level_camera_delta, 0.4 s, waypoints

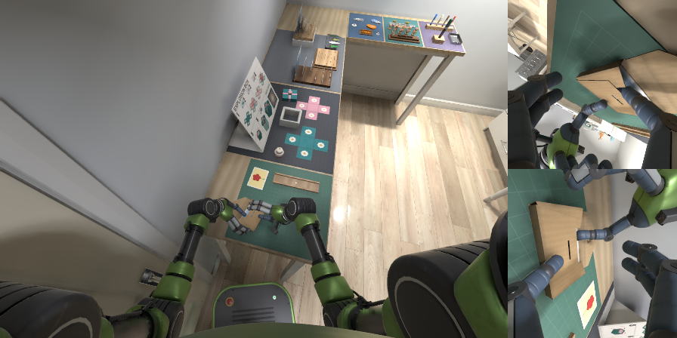R 12 890 349, -82 48 30, -45 -87 17, 72, tips 0 -45 146, 12 44 147, -12 44 147. L -40 920 314, 66 72 -21, -11 37 92, 73, tips 0 46 145, 12 -44 147, -12 -44 147. Base. Camera 956, 0 85 53, 100 0 0

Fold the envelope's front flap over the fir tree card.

R499503501500500500502t500498500i500501500m500501500 L500506497497500500508t500508500i500500500m500500500 B500500500
